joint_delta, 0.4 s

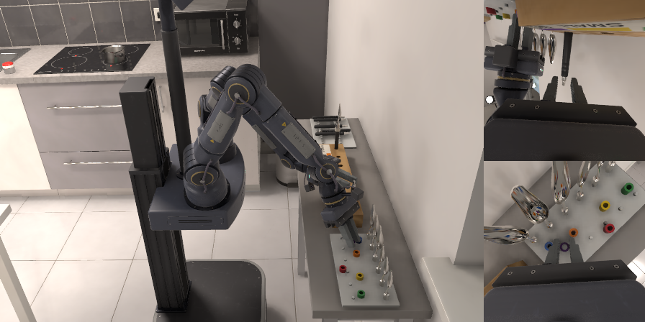R joints -8 28 -32 106 -45 19 58, 507 -412 34, 38 -31 -87, -64 -77 0, 18. L joints -74 73 -40 98 6 -54 23, 511 -269 136, 72 -70 -1, 70 72 0, 25. Torso joints 519. Base. Camera 288 -1411 916, -7 85 -52, 100 5 -5

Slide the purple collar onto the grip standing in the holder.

R504403578485546602373497 L441419486622569591472500 B500500500
